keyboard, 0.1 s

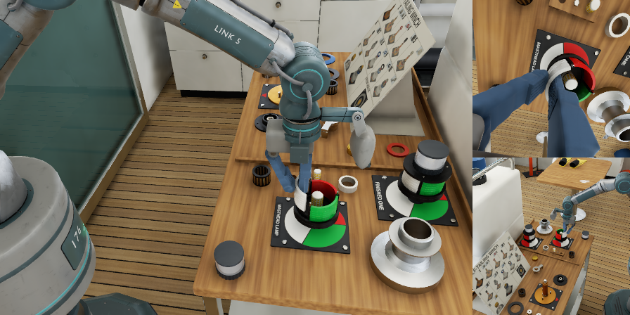R 89 529 531, 1 100 -1, 98 -2 -17, 7. Camera 634, -4 64 77, 100 7 0

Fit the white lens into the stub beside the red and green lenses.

> d2 f4 s1 x7
